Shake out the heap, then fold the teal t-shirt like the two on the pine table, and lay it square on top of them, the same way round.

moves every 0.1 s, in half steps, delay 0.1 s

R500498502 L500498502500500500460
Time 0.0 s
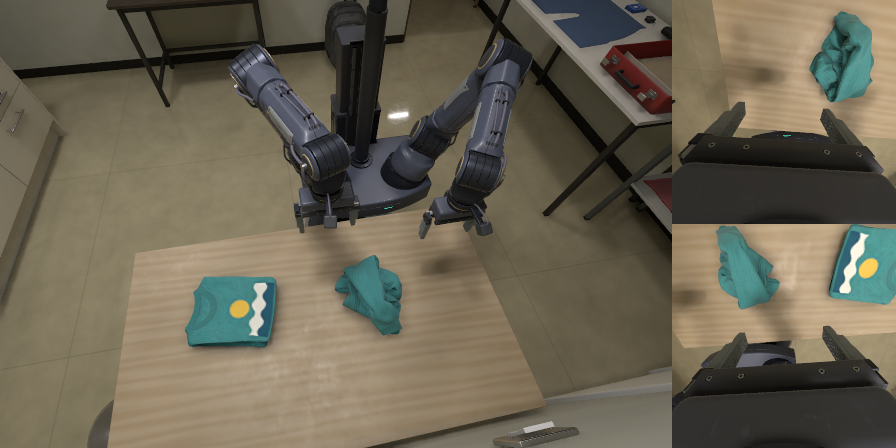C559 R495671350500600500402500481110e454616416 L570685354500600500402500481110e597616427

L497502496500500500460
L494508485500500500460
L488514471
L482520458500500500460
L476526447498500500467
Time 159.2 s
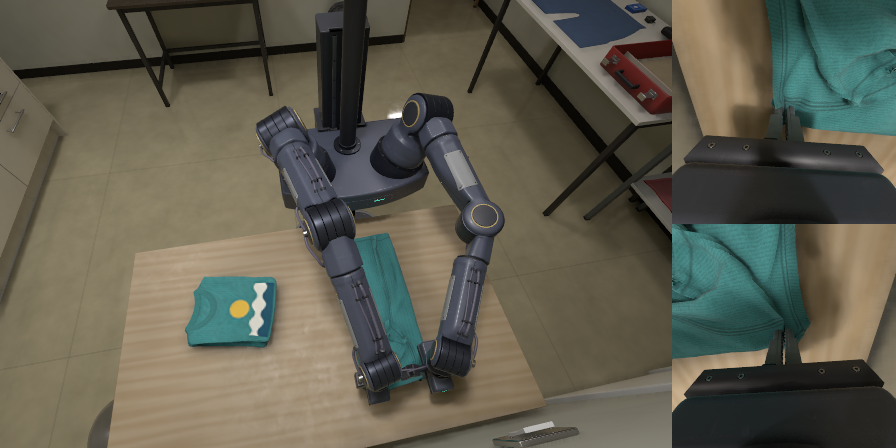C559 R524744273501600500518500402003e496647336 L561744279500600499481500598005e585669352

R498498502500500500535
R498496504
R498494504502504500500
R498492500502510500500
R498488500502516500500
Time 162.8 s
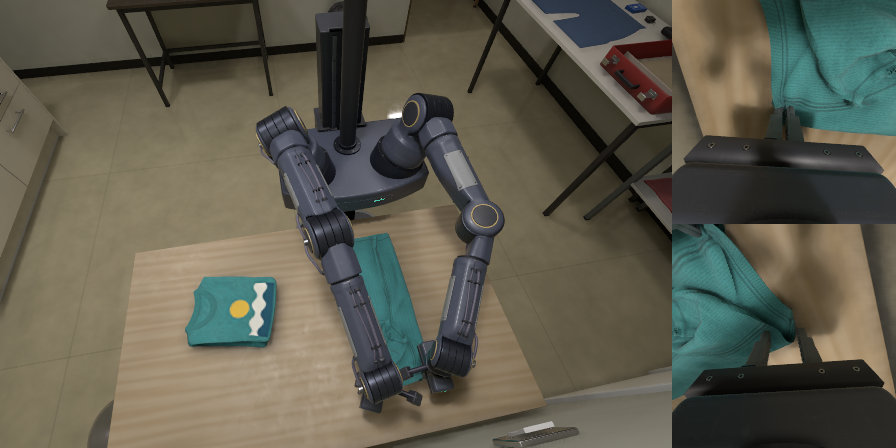C559 R524743270501600504475504403038e496655336 L561744279500600500481500598005e585669352

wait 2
R500500504
R500504504
R500506504
R498506502
R498504502
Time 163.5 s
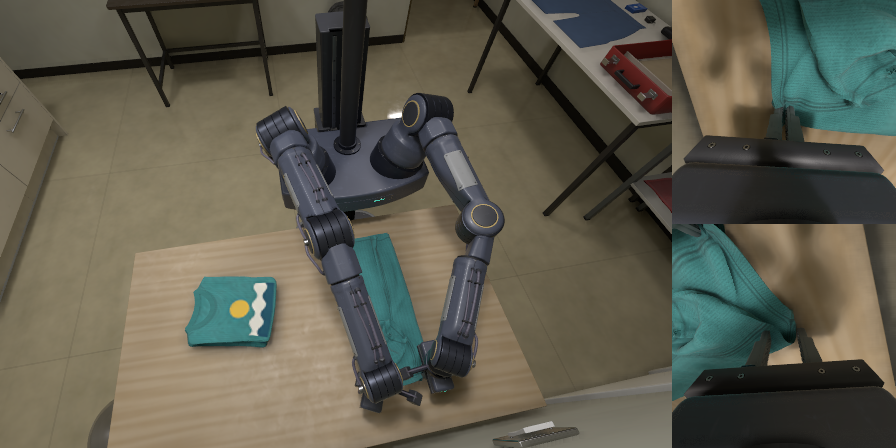C559 R524744270501600504475504403038e496655336 L561744279500600500481500598005e585669352

R500504504
hold
hold
R498506504
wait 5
R500506504500500500492
hold
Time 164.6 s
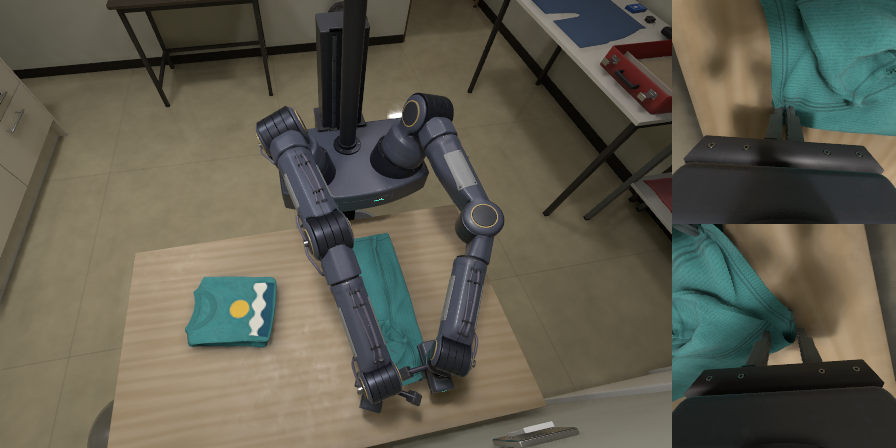C559 R524744270502600505475505403038e496657336 L561744279500600499481500598005e585669352

R499504506500500500490
R499504506498500502495
R499506506498500502490
R499506506500500500494
R498506504500500500497
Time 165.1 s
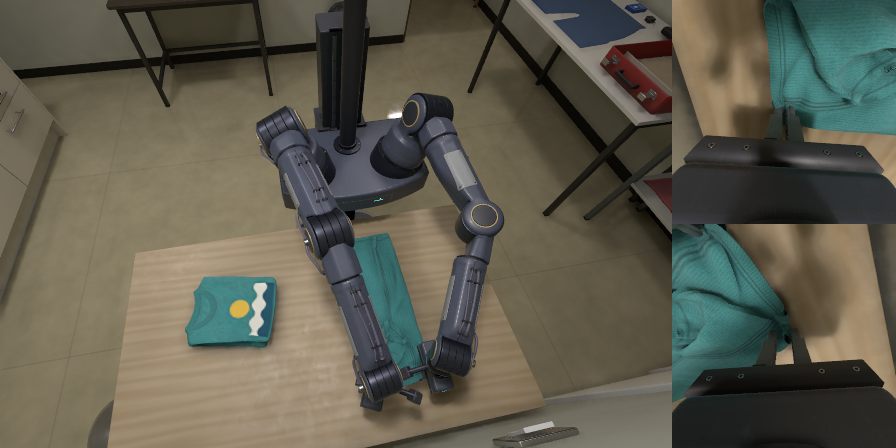C559 R525744271502600505475505403019e496655336 L561744279500600499481500598005e585669352

R497506506
R497506506500500502491
R499506508
R497506506500500500496
R497506508
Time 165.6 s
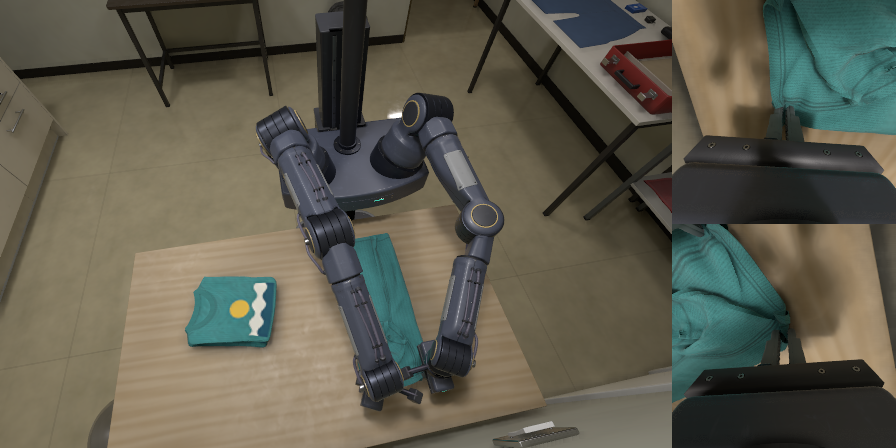C559 R525744272501600505475505403005e497654336 L561744279500600499481500598005e585669352

R497506508
R499506508
hold
hold
hold
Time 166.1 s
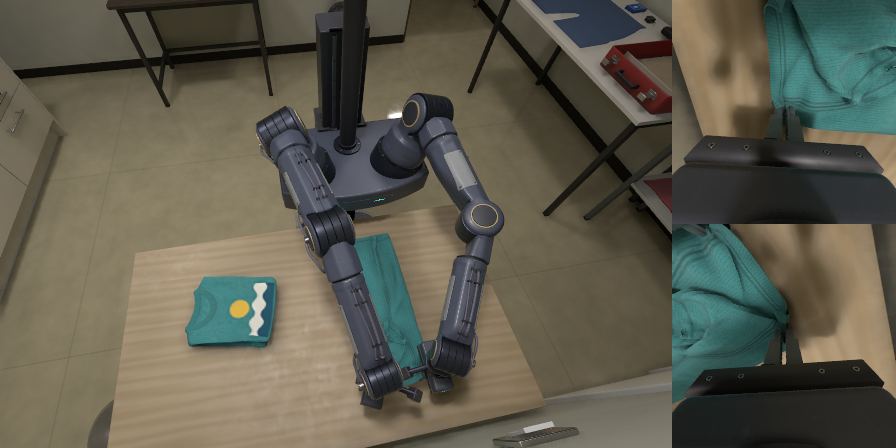C559 R525744272502600504475505403005e497653336 L561744279500600500481500598005e585669352

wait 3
R497500510498498502500 L499500508
R497492514498496502500 L499492512
R496480518496494502500 L498480518500500498500
R494470521496494502500 L498470522
R493462525496492502500 L495464528
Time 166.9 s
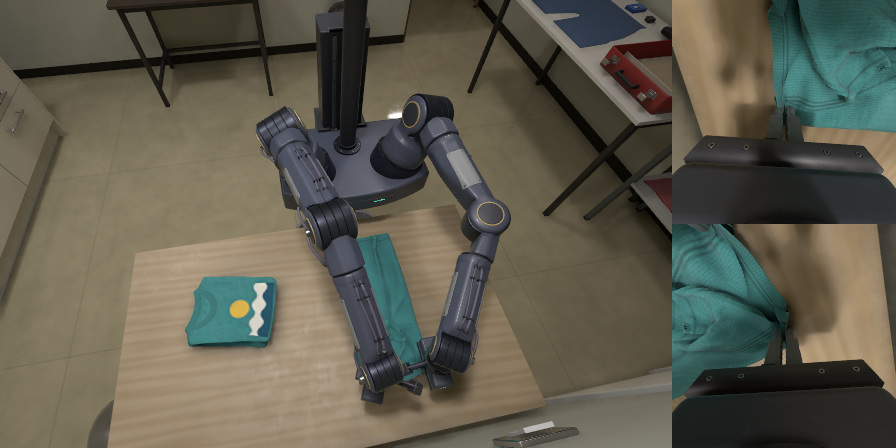C559 R524741274500600502478502403005e497646337 L560741282500600500481500598004e588667353

R493460529496490502500 L495460532
R495458532498490500500 L494460534
R492460533500490500500 L494460534502500500500
R492460535500490500500 L492460533e525482511
R492460535500490500500 L492462533e525484511
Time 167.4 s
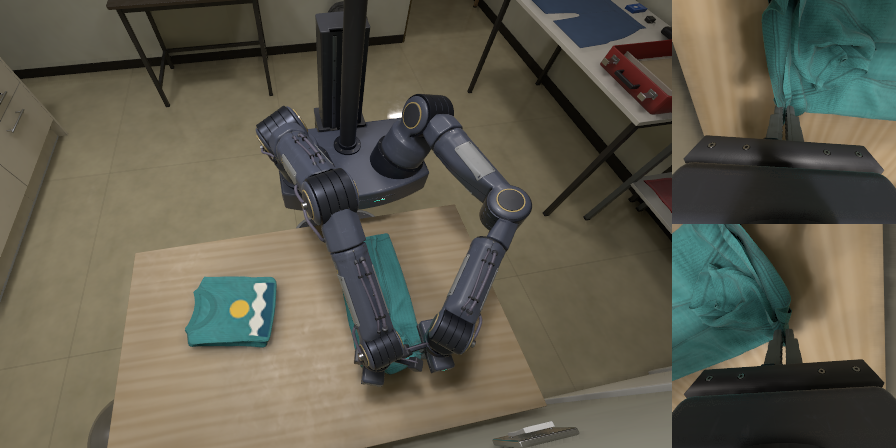C559 R523731282500600500487500401005e497629341 L559731290500600500481500598004e598659356

R492460535500490500500 L492462535e523482512
R492462533500490500500 L494462534
R492464535500490502500 L492464535
R492462533500490502500 L492462535
R492462533500490500500 L492462535
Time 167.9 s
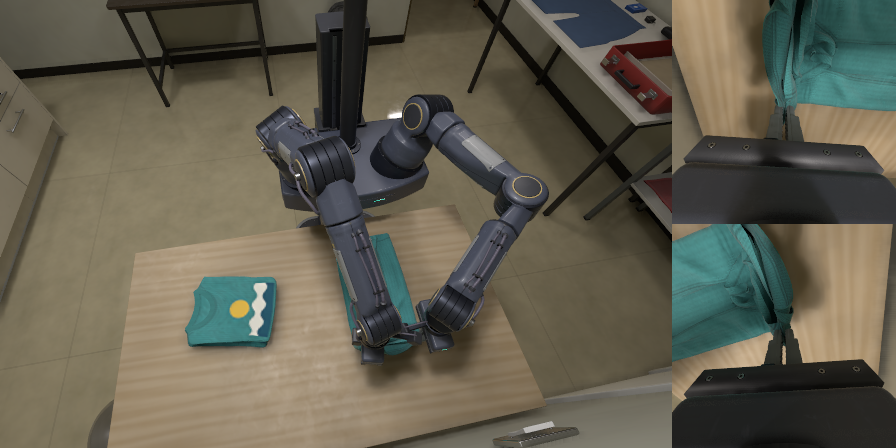C559 R521719293499600500497500400005e494612349 L557719300500600500482500598004e606652360

R492462535500490500500 L492462535
R492462535502490500500 L492462535e515482512
R492464535502490500500 L492464535e515486512
R490466537500490500500 L492466537e517484514
R492466539500490500500 L492466539
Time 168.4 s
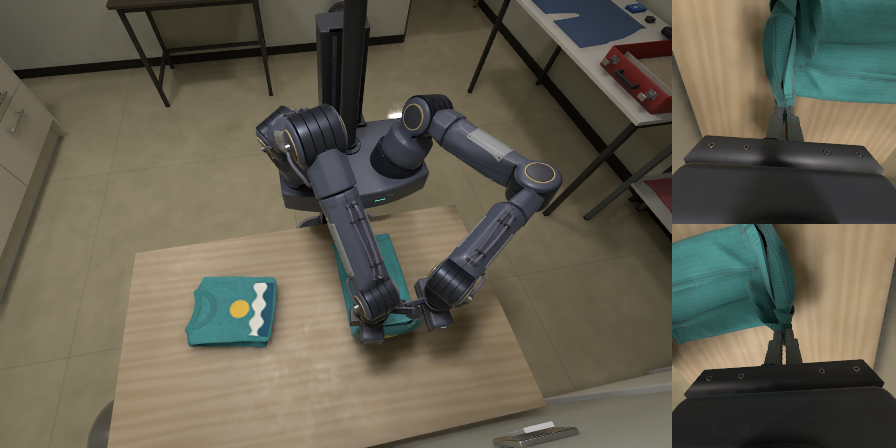C559 R519709302500600500507500400005e490601356 L555709309500600500481500598004e611646364

R492468539500490500500 L492470539
R492470541500490500500 L492470541
R491472543500492500500 L491470543
R489472545500492500500 L491470543e513486513
R489474545500490500500 L491474545
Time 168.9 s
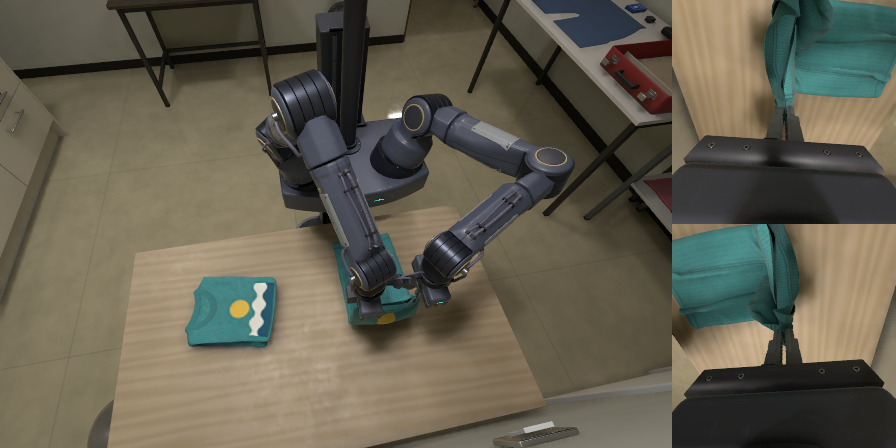C559 R517702312500600500515500401005e486594363 L553702319500600500482500598004e614640368

R489478545502490500500 L489478547
R491484547502492500500 L489486547
R491492547500492500500e495480528 L491492547
R491498549500492502500e495484526 L491498549e511498511
R489502551500492502500e492486523 L491504551e511502509
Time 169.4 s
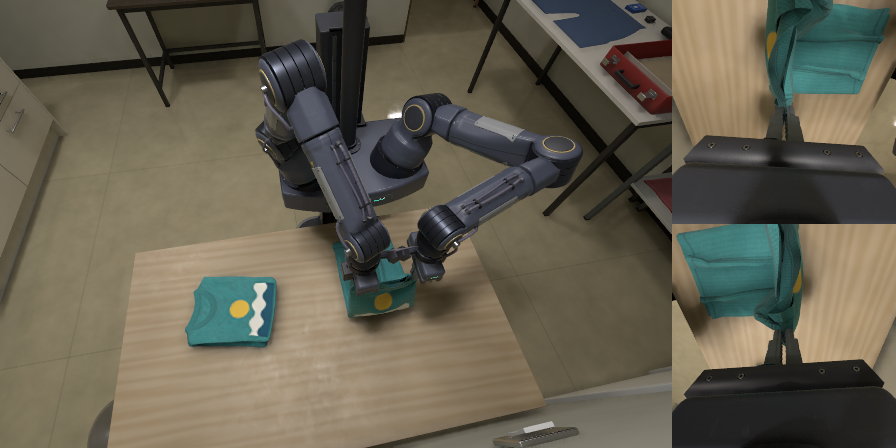C559 R514698324500600500523500403005e481586371 L551698332500600500481500598004e617636372

R489506551500492500500e490488519 L489508551e509500509
R489508549500492500500e492488517 L489508551e507498507
R489510551500490500500e494490515 L489508551e507500507
R489512547500492500500 L491510547
R491516543500492500500 L491516543
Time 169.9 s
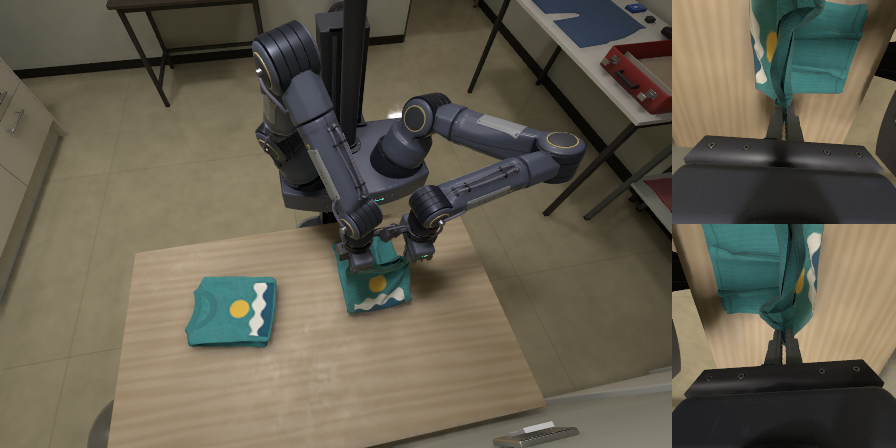C559 R512700338500600499531500405005e479583377 L548700345500600500482500598004e620636374

R491520543502494500500 L491522543
R492526541502494500500 L492526541
R492530539500494500500 L492530539e502518496
R492534539500494500500 L492534539e501522494
R492536537500494500500 L492536537e501520494
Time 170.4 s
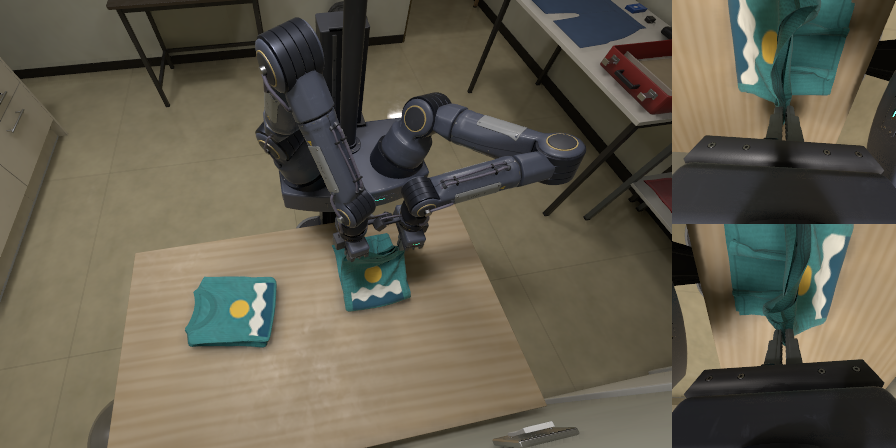C559 R509709350499600500537500407005e481583378 L546709358500600500481500598004e621638374

R492536535500494500500 L492536535e495518491
R491536533500494500500 L492536535e499520492
R493536531500494498500 L493536531e493524489
R493538531500494500500 L493538531e495526489
R493540529500494500500 L493538529e493526489
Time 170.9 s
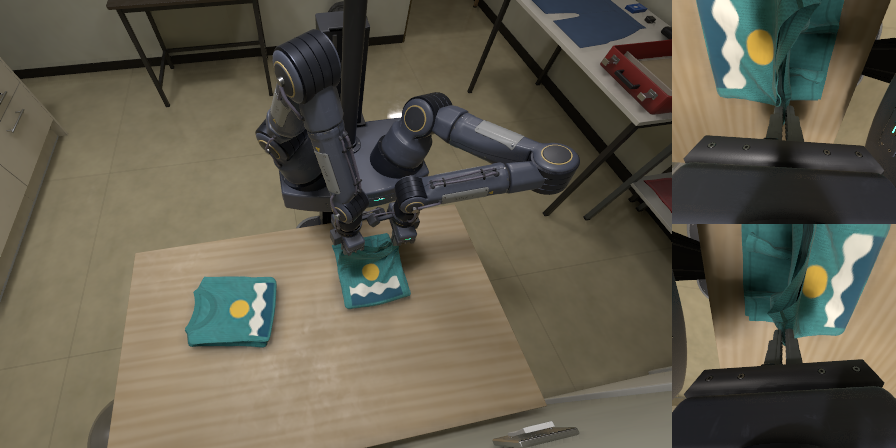C559 R508719359499600500543500410005e489586375 L544719366500600500481500598004e620644372

R493540527500494500500 L493540529e495528489
R493540527500494500500 L493542527e495532489
R493542525 L495542526
R493544525500496500500 L495542526
R494542523 L494542523
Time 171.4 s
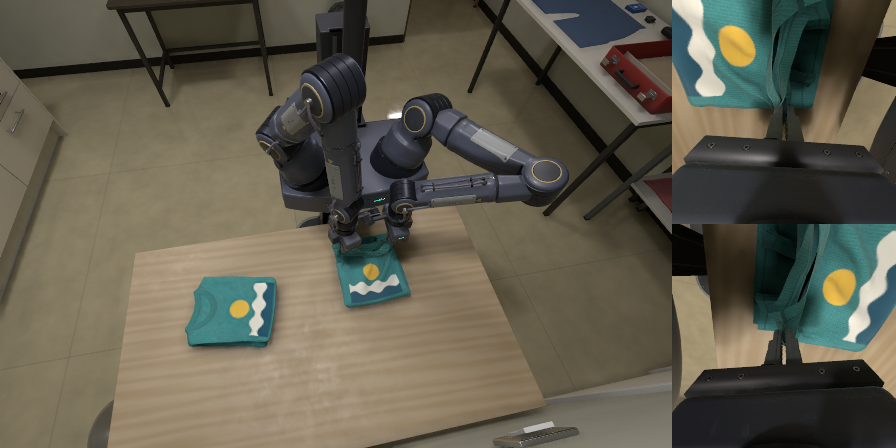C559 R506730365499600500546501411005e498593372 L543730373500600500481500598004e618651369

R496538522 L494538521
R496534518 L496532518
R497526514500498498500 L497526514
R497516508 L497518510e498524500
R497508506
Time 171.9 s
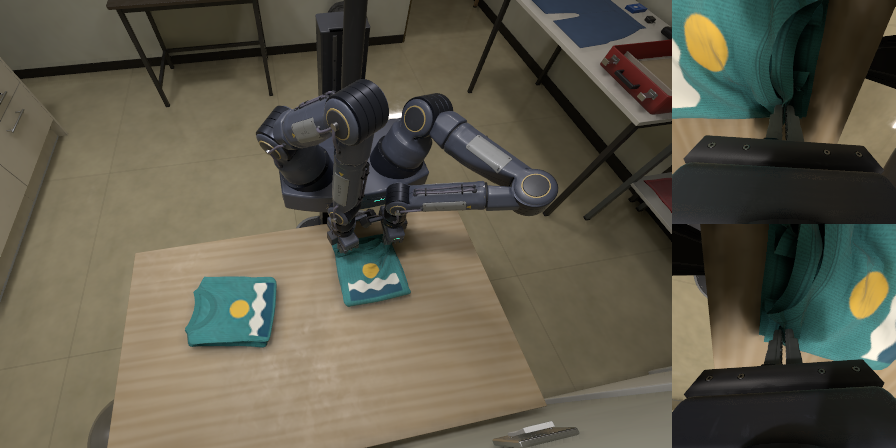C559 R505739370500600500548500412005e509603367 L542740377500600500482500598004e616660367

L500502502
R498500502
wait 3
R500500500
L498502500
hold
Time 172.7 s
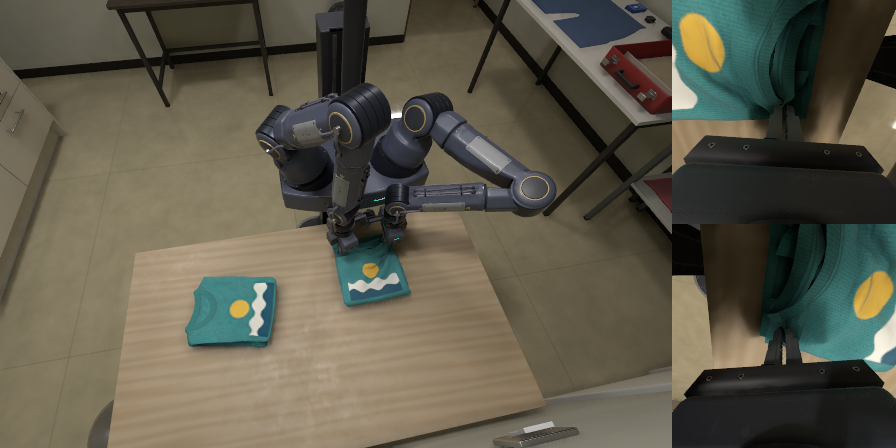C559 R505740370500600500548500412005e509603367 L542740377500600500482500598004e616660367

hold
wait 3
R498500498 L500500498 B499500500
R499500494 L501500494 B497500500
R501500490 L501500490 B495500500
R503500486 L501500486 B492500500
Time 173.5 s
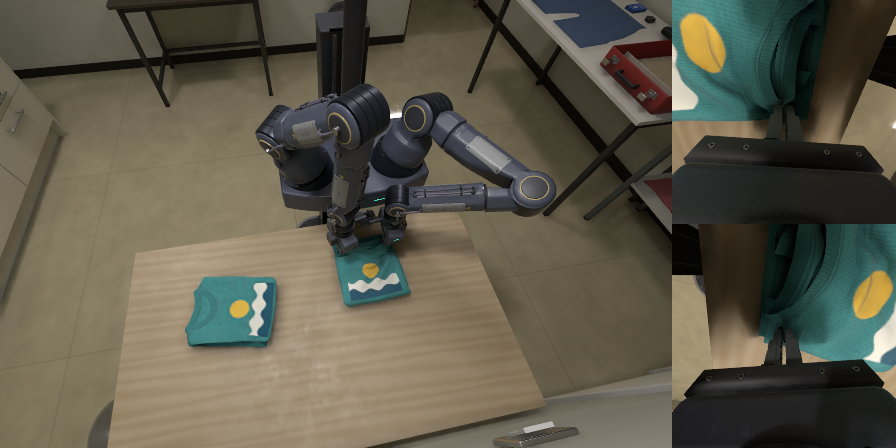C559 R505740369500600500548500412005e508603367 L542740377500600500482500598004e616660369

R504500480 L504500482 B489500500
R502500480 L504498480 B488500500
R502500476 L505500474 B487500500
R505500472 L505500472 B486500500
R505500472 L503500472 B485500499
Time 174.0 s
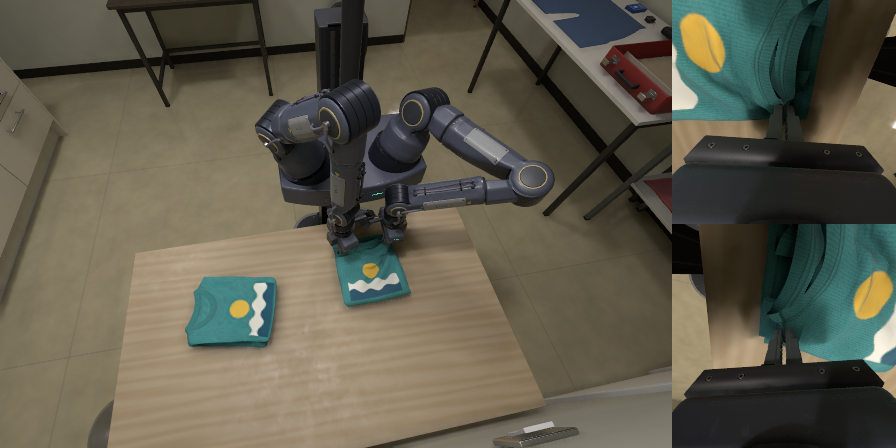C559 R505740369500600500548500412005e503603371 L542740377500600501482499598004e616657376

R505500474 L503500474e504500502 B485500499
R505500474498500500500 L505500474e506502503 B486500500
R504498476 L504500476e504500502 B487500500
R502498478 L504500480e502496502 B489500500
R502500484 L502500484e502502500 B490500500
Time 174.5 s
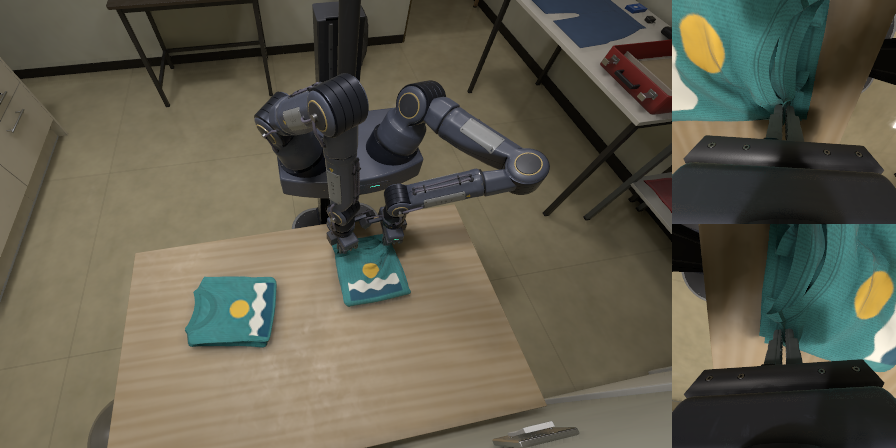C559 R505740370500600500548500412005e498604375 L542740377500600500482500598004e615657384

R501500488 L501500488 B493500500
R501500492 L501500494 B495500500
L500500496
hold
hold
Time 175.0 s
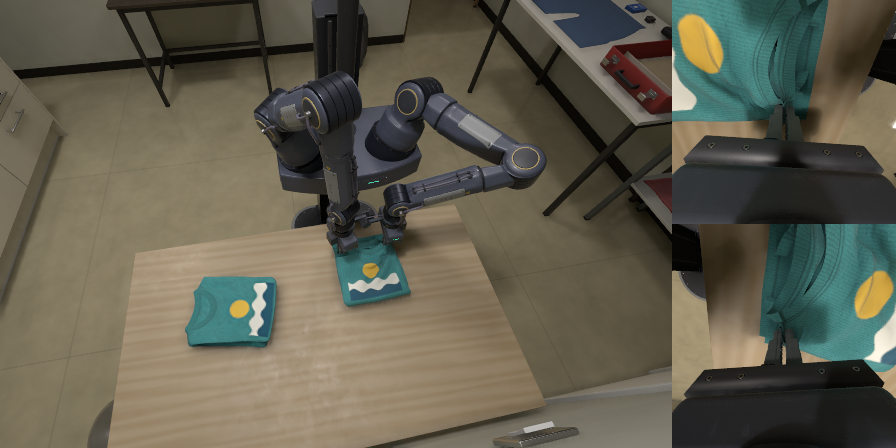C559 R505740370500600500548500412005e497604377 L542740377500600500482500598004e615657386

hold
hold
R500498502500500500515 L500498502500500500516
R498500504500502500500 L498500504
R497500506500504500540 L497500506500500500540
R497500510500504500500 L497500510500500500540
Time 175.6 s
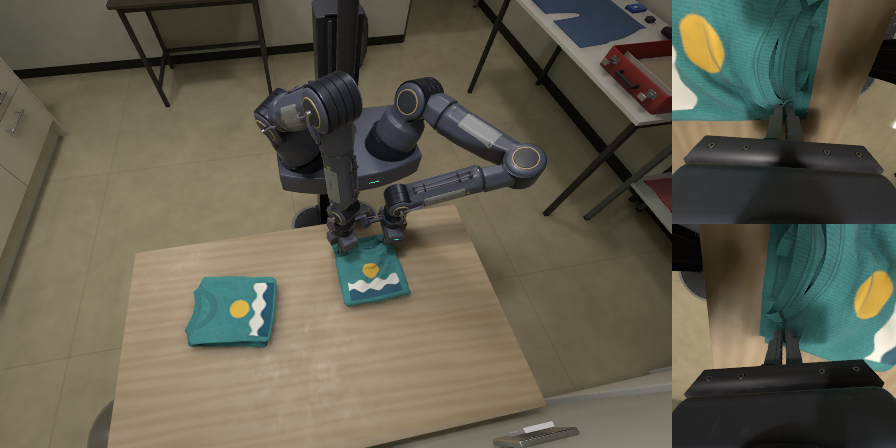C559 R505740370500600500547500412012e497604377 L542740378500600500482500598004e615657386

R497500514500504500500 L497500514498500500540
R496500522500504500500 L496502522
R495500528 L495500528
R495500528500506500500 L493498529
R495498528500510500500 L493498527
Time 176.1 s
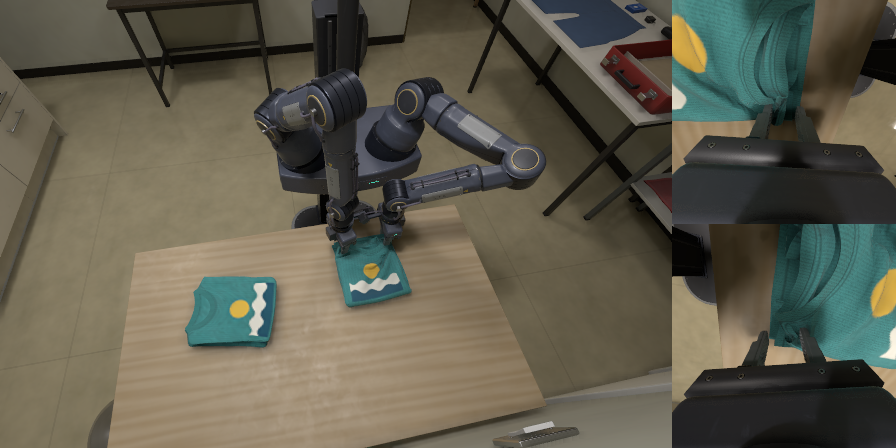C559 R504740375500600500544500410045e500604379 L541740382500600499482501598044e614657386

R493496525500512500500 L493498525
R494496521500512500500 L496496522e500506500
R496490518500508500500 L496490518e502502500
R497484514500504500500 L497484512e502496500
R497476510 L497476510
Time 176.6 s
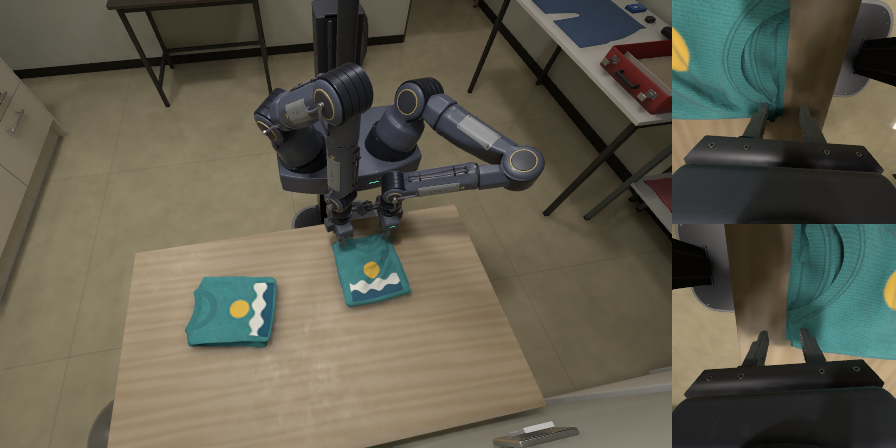C559 R503739380500600500536500407045e502602382 L540739388500600500482500598044e614658386

R497470508 L497470508
R498468504 L498468504
R498472500 L498472502
R500474498 L498474500
R500474498 L500474498
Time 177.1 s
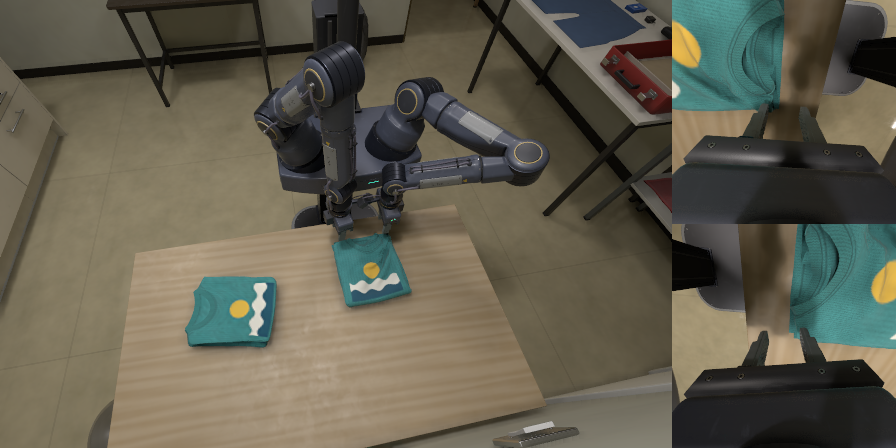C559 R503731381500600500535500406045e496594388 L540731389500600500482500598044e614651386

R500474496 L501472494
R499474494 L501474492e507486507
R501476492 L501478492e507492507
R501480492 L501480492
R501484494 L501484494
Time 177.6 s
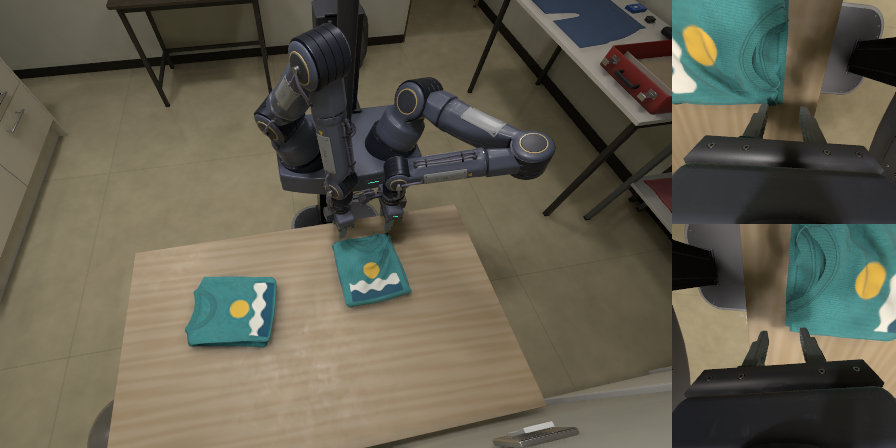C559 R503725380500600500535500406045e491590390 L540725387500600500482500598044e615648388

R500488496 L498488496
R500494498
L500498500
hold
hold
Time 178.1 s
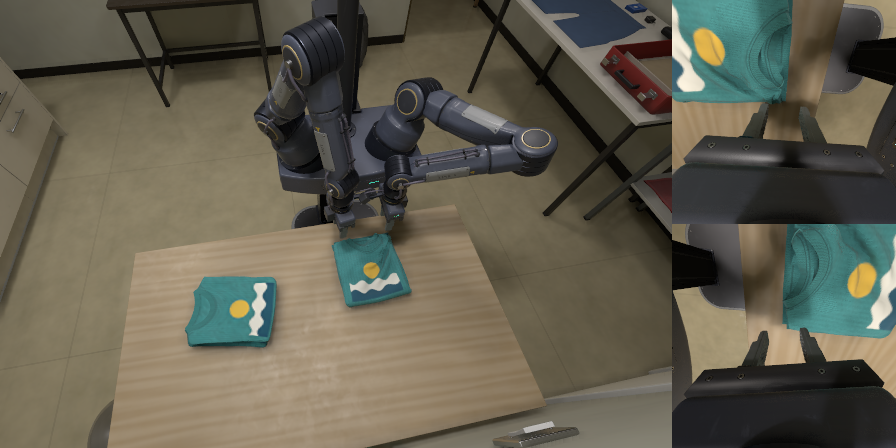C559 R504723378500600500535500406045e488588391 L540723386500600500482500598044e616646388

R500502500498502498503 L500502500500500500504
R500506496496504498500 L500504498498500500500
R501510494496506500500 L501508494494500499500
R503512492494508497500 L501512492492500499500
R503518490492512497500 L501516492492500499500
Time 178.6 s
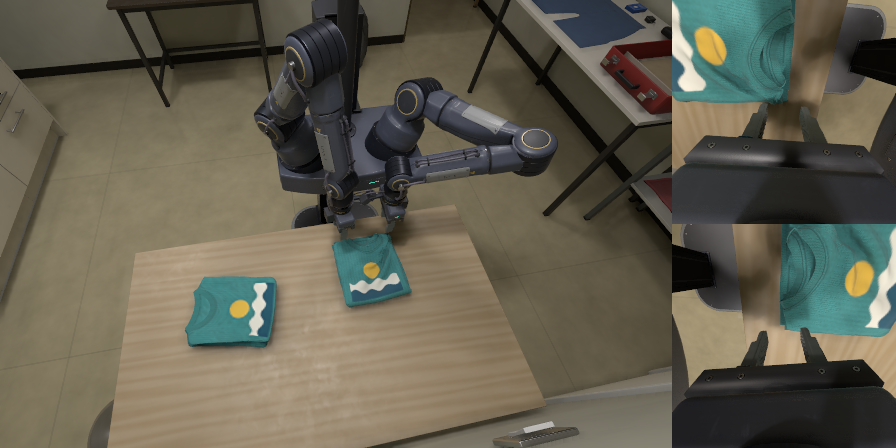C559 R504724377501600498533498405048e490589391 L541724385500600498482502598048e616646388

R503520490490512497500 L503520492492500497500
R503524490490512497500 L503524492490500497500
R503524492490512497500 L503524492490500499500
R501526494490510497500 L501524494492500499500e498522496
R500526498492508497500 L500526498494500499500e496524496
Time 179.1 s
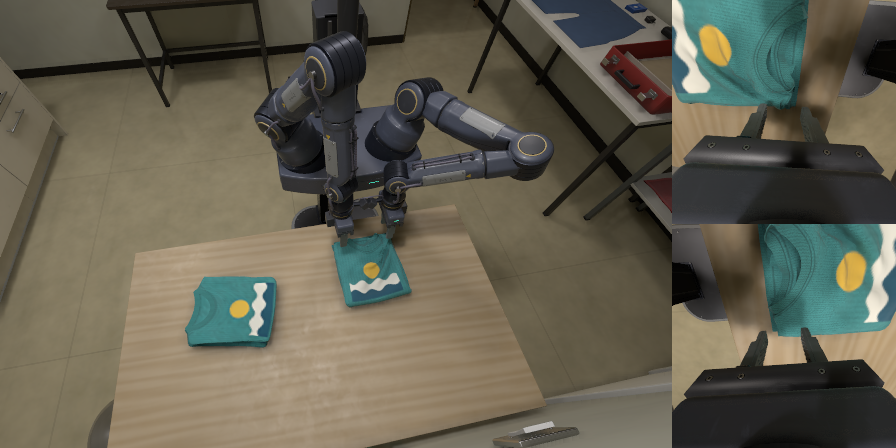C559 R505730374503599490522489403048e500594391 L542730382502599490482510598048e615649387

R498530498 L500530498496500500500e494524495
R498532498 L498532500e498530498
R500530500 L498530500
R500526502 L500526500
R500520500 L500520500
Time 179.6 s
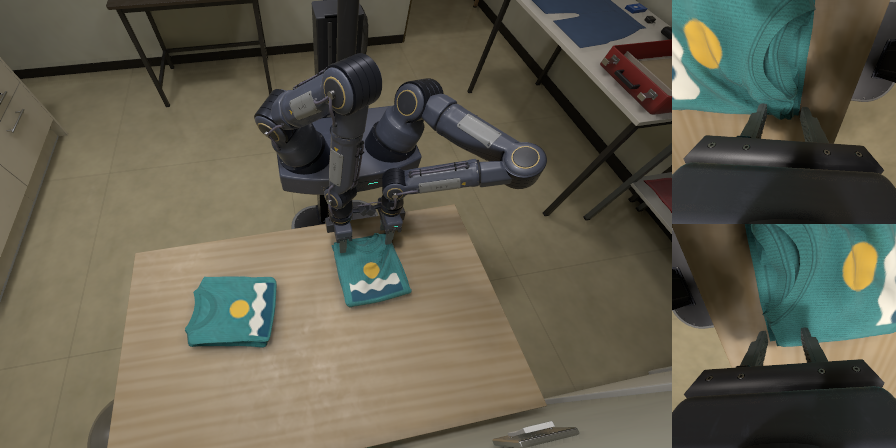C559 R505739373503599486518486403048e508604387 L542739381502599487482513597048e614657386

R498516500 L498516502
R498508502 L498506502
hold
R500498502
hold
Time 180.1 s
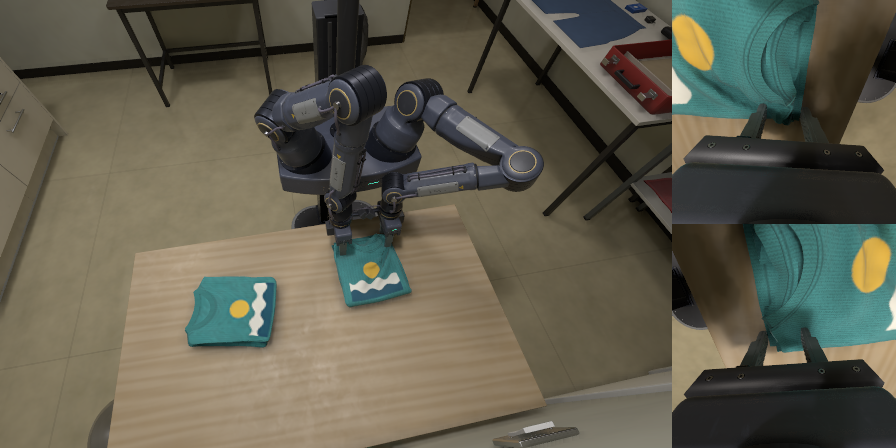C559 R505742373503599486518486403048e509606386 L542742381502599487482513597048e614658386

hold
R498500502 L498502502
R498502502 L498504500
R498504500 L500504500
R500504500 L500504502
L500506502
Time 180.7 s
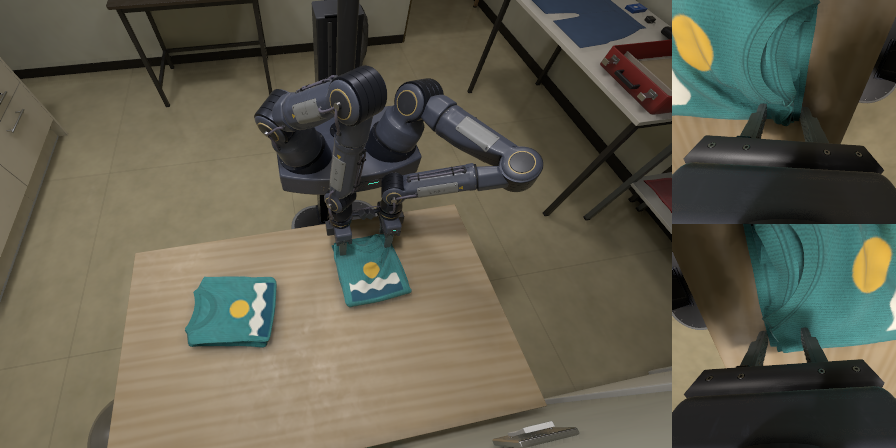C559 R505743373503599486518486403048e509607385 L542743381502599487482513597048e614659386

hold
R498502502 L498502500
hold
R498502500 L500504500
R500502500
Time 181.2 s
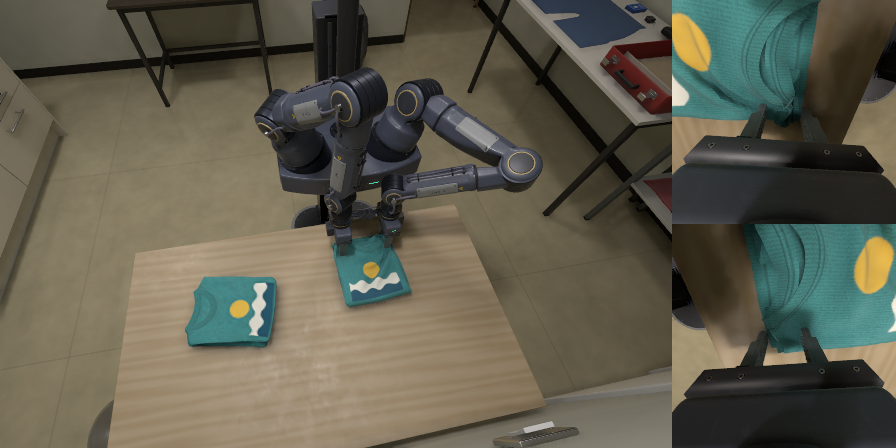C559 R505743373503599486518486403048e510607385 L542743381502599487482514597048e614659385

hold
R498502502
hold
R498502500
L498504500
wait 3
R500504500500502500494 L500504500500500500493
R500504498 L500504498
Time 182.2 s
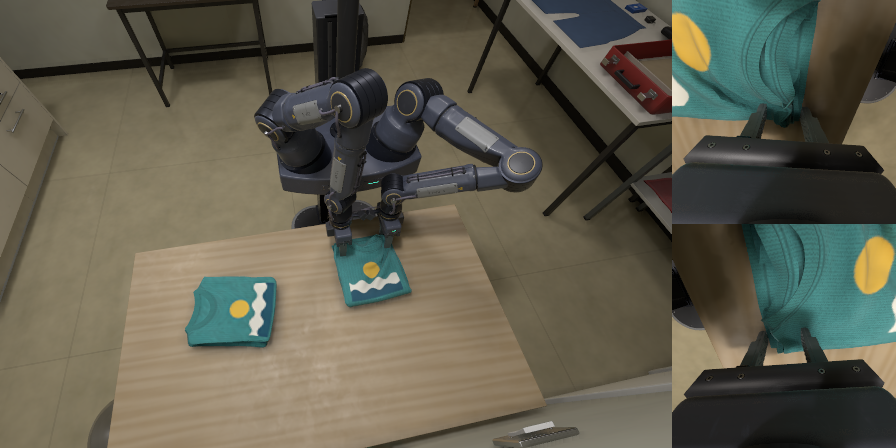C559 R505743373503599486518486403048e510608385 L542743381502599487482514597048e614659385

R500502496500500500490 L500504496500500500490
L501504494498500500500
R498504498498500500493 L500504496498500500490
R498504496496500500500 L500504498498500500500
R498504498496500500496 L500504498498500498492
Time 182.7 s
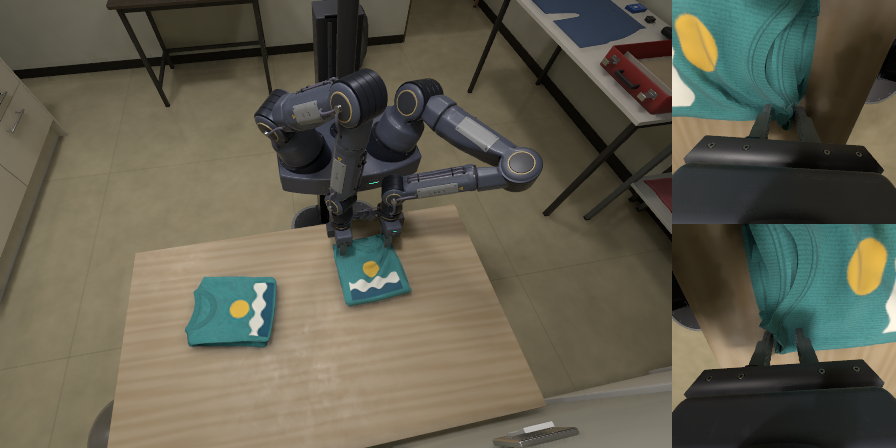C559 R506743372503599485518484403031e511608385 L542743380502599485482515597034e614659385

R498502498496500500500 L500504498496500498500
R498502498496500500493 L500506498496500500495
R498504496494500499500 L500504496494500499500
R498504498494500499495 L500504498494500499494
R498502496492500499500 L500504496494500497500
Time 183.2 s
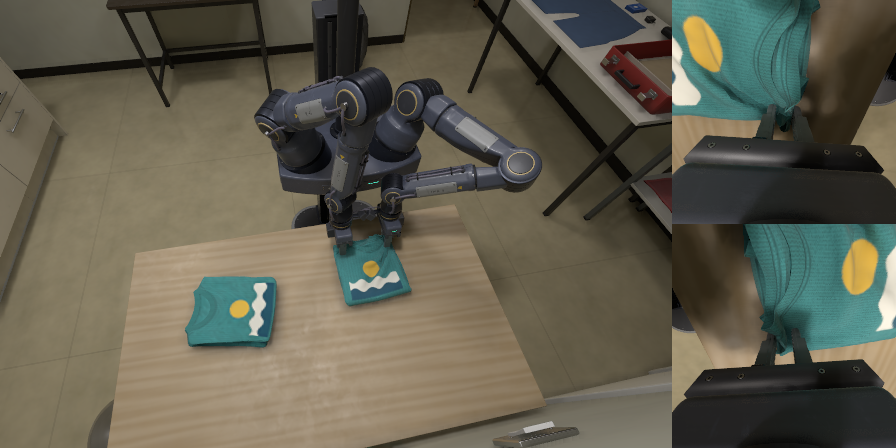C559 R506743371504598480518479404018e514609388 L542743378503598480482521596018e613659385

R498504496492500499493 L500504496492500497493
R498504496494500499500 L502502496492500497500
R498502498494500499495 L502504496494500499494
R498502498 L500504496496498500500
R498504498498500500495 L500504498498498498495
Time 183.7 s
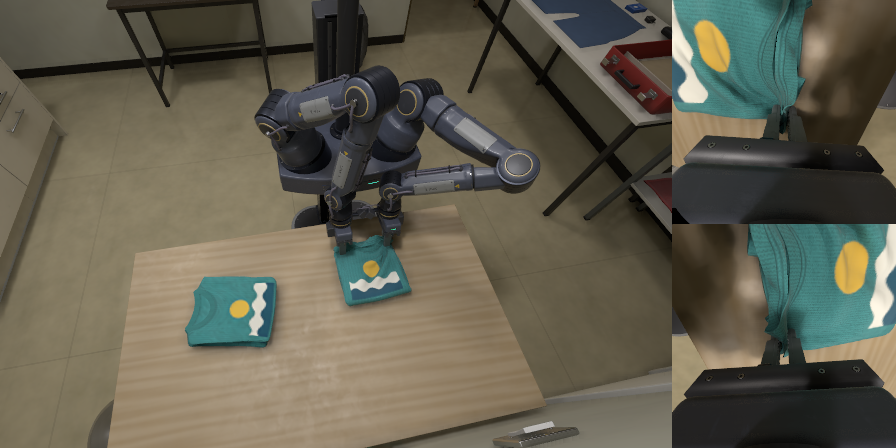C559 R506743370505596473518473405010e517610391 L542743377504596473483527595010e612659384

R498504498498500498495 L500504498500500498495
hold
L500504500
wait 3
R496502502
hold
hold
R498504500
hold
L500504500
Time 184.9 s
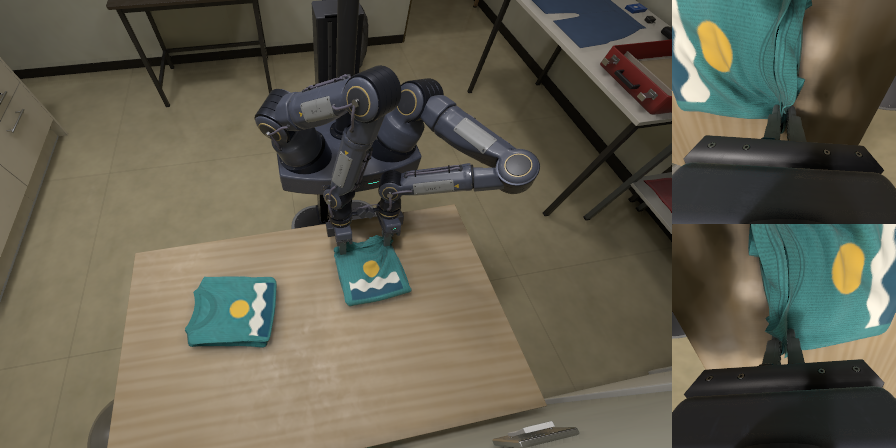C559 R506743369506596472517472406008e517610391 L542743377505596473483527595008e612659384

L500502500
R496496500502500502500 L502496498
R496488500 L502490496
R494480497502502502500 L503480492
R494470495502502502500 L503470490502500500500
R497460492504500502500 L503460488
